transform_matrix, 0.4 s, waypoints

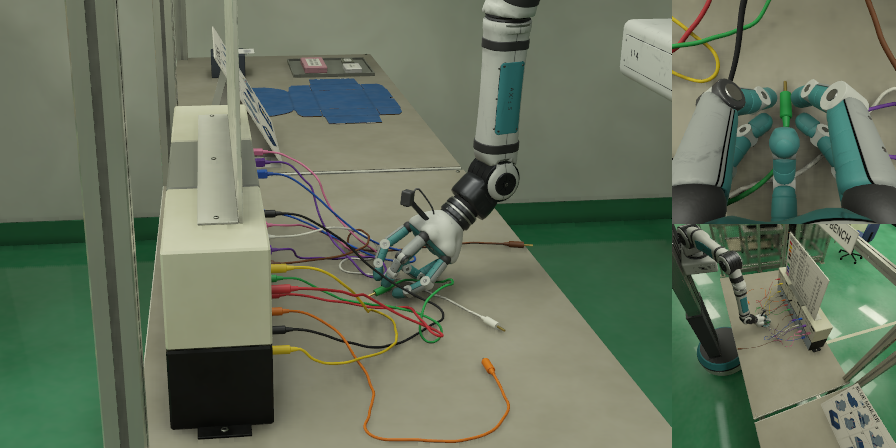R 446 -302 19, 72 22 -66, -34 -72 -61, 28, tips 0 -24 147, 23 -8 147, 12 16 147, 13 -17 93, -19 -6 147. Base. Camera 728 1259 716, -11 -93 -35, -99 12 0
matrix: 0.608 -0.336 0.720 0.446 -0.658 -0.720 0.220 -0.302 0.444 -0.607 -0.659 0.019; gripper: 0.028; thumb: 0.000 -0.024 0.147; index: 0.023 -0.008 0.147; middle: 0.012 0.016 0.147; ring: 0.013 -0.017 0.093; little: -0.019 -0.006 0.147
base: 0.000 0.000 0.000

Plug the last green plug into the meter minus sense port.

matrix: 0.607 -0.335 0.721 0.446 -0.657 -0.721 0.218 -0.302 0.447 -0.606 -0.658 0.012; gripper: 0.029; middle: 0.010 0.020 0.148; ring: 0.013 -0.017 0.094; little: -0.023 -0.003 0.148
